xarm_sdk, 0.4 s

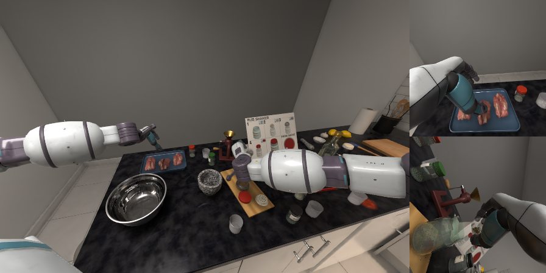R 818 45 1056, 73 -35 -58, 65 61 45, 43, tips 21 26 153, 30 89 154, 5 91 154. L 654 533 1113, 45 -19 -87, -64 -75 -17, 73, tips 22 -11 154, 30 -105 155, 6 -104 155. Base. Camera 135 33 1555, 80 31 -51, 37 -93 0
right.set_servo_cartesian([817.6, 45.2, 1056.1, 142.4, 42.4, 106.0])
right.set_gripper_position(310)
right.move_thumb(21.3, 26.1, 153.3)
right.move_index(29.9, 88.8, 154.5)
right.move_middle(5.3, 91.2, 154.1)
left.set_servo_cartesian([654.2, 532.8, 1113.0, -169.3, -27.1, -45.6])
left.set_gripper_position(522)
left.move_thumb(21.6, -11.1, 153.7)
left.move_index(29.8, -104.8, 154.8)
left.move_middle(6.2, -104.3, 154.8)
base.move(0.0, 0.0, 0.0)

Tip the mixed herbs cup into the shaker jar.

right.set_servo_cartesian([811.5, 56.4, 1055.7, 138.8, 62.5, 112.1])
right.set_gripper_position(289)
right.move_thumb(21.3, 28.5, 152.5)
right.move_index(30.2, 87.6, 154.3)
right.move_middle(6.4, 89.7, 154.1)
left.set_servo_cartesian([654.2, 532.7, 1113.5, -169.3, -27.1, -45.6])
left.set_gripper_position(525)
left.move_thumb(21.7, -10.7, 153.7)
left.move_index(29.8, -105.0, 154.8)
left.move_middle(6.2, -104.5, 154.8)
base.move(-0.1, -0.1, 0.0)
